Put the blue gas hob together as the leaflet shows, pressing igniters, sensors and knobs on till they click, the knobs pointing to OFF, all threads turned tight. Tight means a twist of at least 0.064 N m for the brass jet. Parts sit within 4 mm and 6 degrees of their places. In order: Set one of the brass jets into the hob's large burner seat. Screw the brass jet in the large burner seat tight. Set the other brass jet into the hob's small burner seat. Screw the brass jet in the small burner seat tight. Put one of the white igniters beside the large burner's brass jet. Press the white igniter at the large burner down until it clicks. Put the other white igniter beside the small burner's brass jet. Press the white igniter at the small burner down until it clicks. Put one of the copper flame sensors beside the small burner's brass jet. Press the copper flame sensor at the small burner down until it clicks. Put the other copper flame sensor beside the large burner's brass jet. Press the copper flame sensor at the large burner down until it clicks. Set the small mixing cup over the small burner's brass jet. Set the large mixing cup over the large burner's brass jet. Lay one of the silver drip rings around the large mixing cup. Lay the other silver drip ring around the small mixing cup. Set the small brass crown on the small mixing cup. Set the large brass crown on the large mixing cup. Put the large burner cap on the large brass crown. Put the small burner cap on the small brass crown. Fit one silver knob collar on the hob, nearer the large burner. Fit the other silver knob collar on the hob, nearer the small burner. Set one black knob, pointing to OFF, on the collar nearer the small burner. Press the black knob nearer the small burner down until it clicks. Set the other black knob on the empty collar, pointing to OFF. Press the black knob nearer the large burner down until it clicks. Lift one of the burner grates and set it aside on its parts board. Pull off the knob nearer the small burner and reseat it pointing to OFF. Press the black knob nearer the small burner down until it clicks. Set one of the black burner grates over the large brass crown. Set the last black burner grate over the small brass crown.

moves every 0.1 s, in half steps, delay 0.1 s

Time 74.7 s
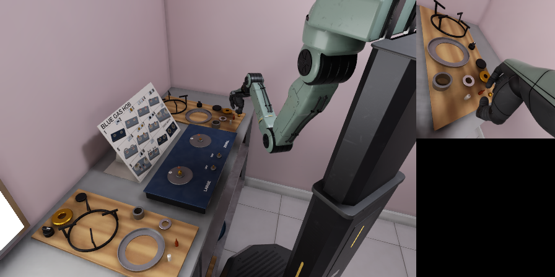C537 R546691578499600499466501594014t522533628i523580630m508553589r487548580e574656470

R544524581502494499500
R534542563
R519550535
R504544512
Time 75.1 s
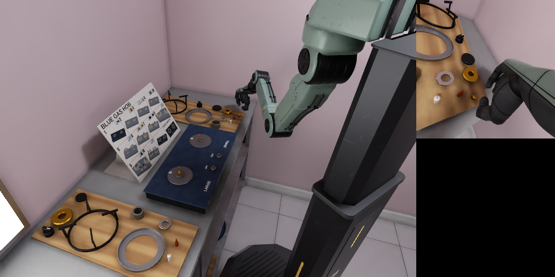C537 R554699592500600499463501593014t522533628i523580630m508553589r487548580e577650481

R497524499
R495508496
hold
hold
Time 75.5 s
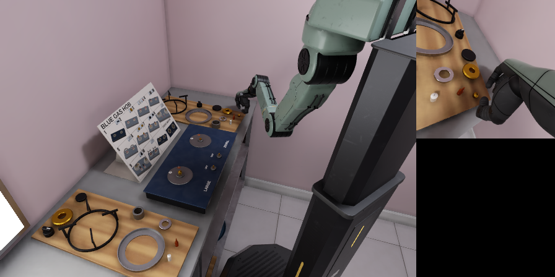C537 R553702592500600500463500593014t522533628i523580630m508553589r487548580e576650481

hold
R498502501
R495514498500498500500
R492526498
R494532497
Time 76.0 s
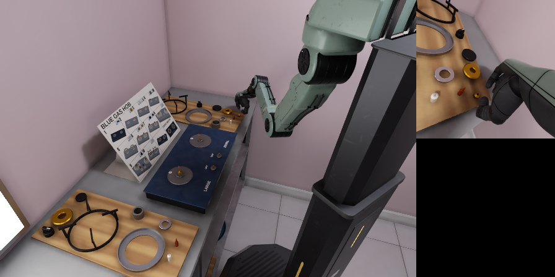C537 R553704592500600500462500593014t522533628i523580630m508553589r487548580e576650480

R494532497
R494528497
R495522498
R497512499
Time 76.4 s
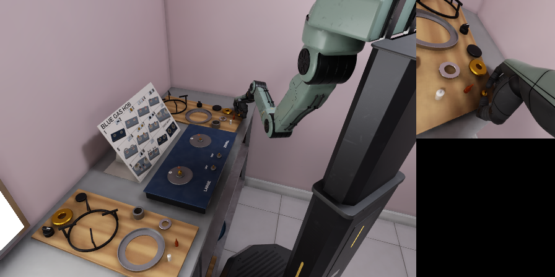C537 R551711591500600500462500593014t522533628i523580630m508553589r487548580e576650480

hold
R499502498t500501500i500499500
Rt500505500i500496500
hold
Ri500496501
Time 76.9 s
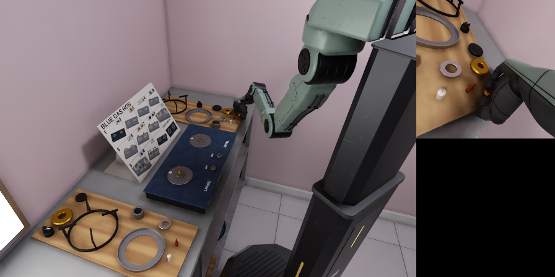C537 R551712591500600500463500593011t522535629i523578630m508553589r487548580e576651480

Ri501496501
Rt500501500i501496500
Rt500501500i501495500
Rt500502500i500495500
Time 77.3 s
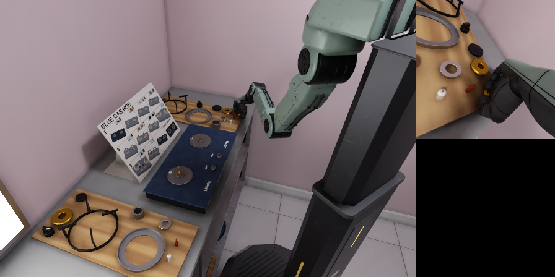C537 R551712591500600500462500593006t522538628i524574630m508553589r487548580e576651480

Rt500503500
Rt500503500i500495500
Rt500500499i500499500
Rt500501498i500497498m500500498r500500498
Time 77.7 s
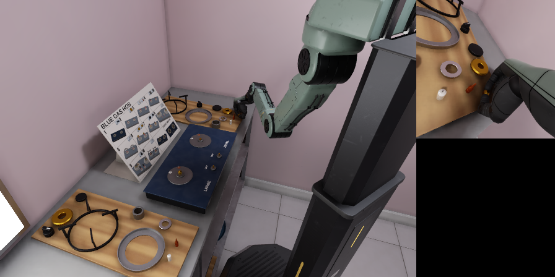C537 R551711591500600500462500593003t522540629i524570631m508553589r487548580e576651480

Rt501503498i501497498m500500496r500500496
hold
Rt500504499i500496499m500500496r500500496
Ri500496499m500500496r500500497
